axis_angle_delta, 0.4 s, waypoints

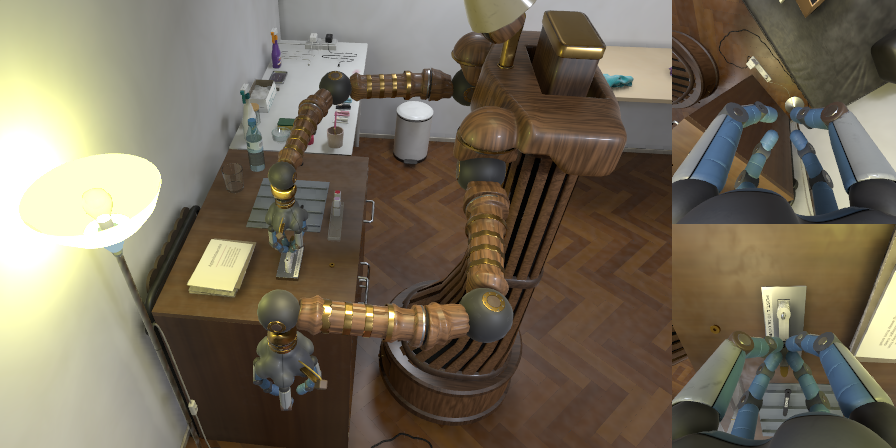R 624 226 920, -1 0 -100, 74 -68 -1, 12, tips 0 -15 177, 16 1 177, 1 16 177, -15 -1 177. L 502 780 1018, 0 0 -100, -17 99 0, 33, tips 0 26 179, 26 0 179, 0 -26 178, -27 0 179. Base. Camera 311 1361 2062, 10 -74 -67, -99 -14 0

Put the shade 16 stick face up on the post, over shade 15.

right position: 0.0 0.0 -0.2; rotation: 0.64 -0.75 -0.18 0.1; gripper: 3.6; thumb: 0.0 -1.3 0.2; index: 1.2 -0.1 0.1; middle: -0.1 1.2 0.2; ring: -1.3 0.2 0.2
left position: 0.0 0.0 0.0; gripper: 3.3; thumb: 0.0 0.0 0.0; index: 0.0 0.0 0.0; middle: 0.0 0.0 0.0; ring: 0.0 0.0 0.0
base: 0.0 0.0 0.0
